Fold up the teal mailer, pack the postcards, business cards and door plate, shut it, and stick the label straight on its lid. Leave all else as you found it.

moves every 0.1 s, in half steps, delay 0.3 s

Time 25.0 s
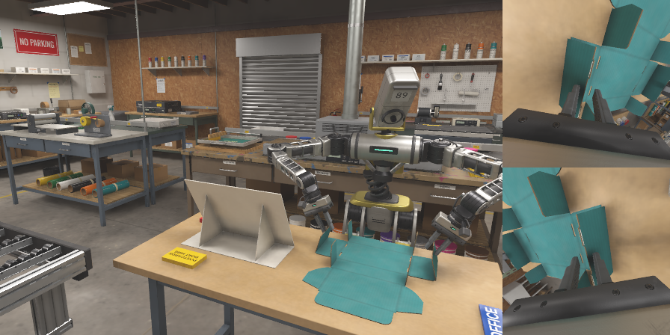C513 R580641572541589478423546543026e532579651 L658641529460589523422454542026e740580556

R488516505513500525500 L510518495486500477500
L503506497496500493500
hold
R500500500 L498500499500500500500
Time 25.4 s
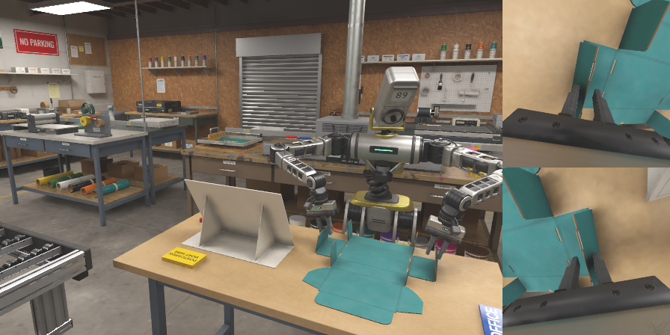C513 R577645573518598490414521547026e534577643 L661645527482598510415479548026e735578554

hold
hold
R488504507509500517474 L512504493491500483474
R476506512517500532500 L525506487482500470500
R483502507 L518502489
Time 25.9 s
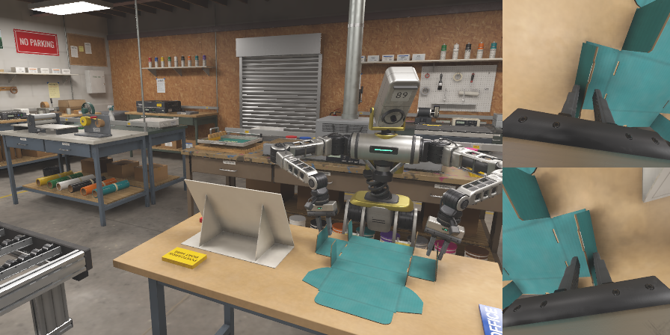C513 R577645574517598491414519548026e534576641 L661645527483598509414481548026e734577553

R501498498498500499500 L498498501502502501500
R500496500495500490500 L498494501505500510500
R502490499493500488500 L497492503507500512500
R507482496 L493484504
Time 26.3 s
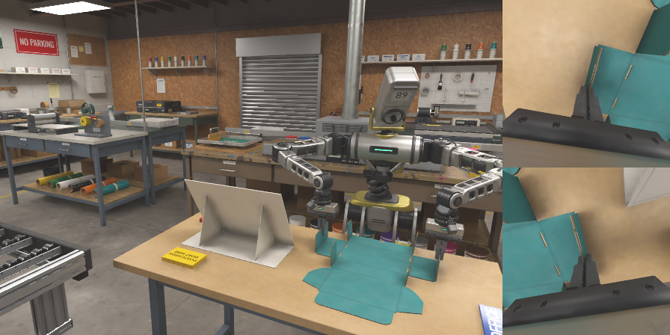C513 R574646575502600499413503549002e536575637 L665646525497600501413497548002e731576552

R512476493 L488476507
R519468491 L483468509
R525462487 L475462513
R535456481499498498500 L467458519501500502500
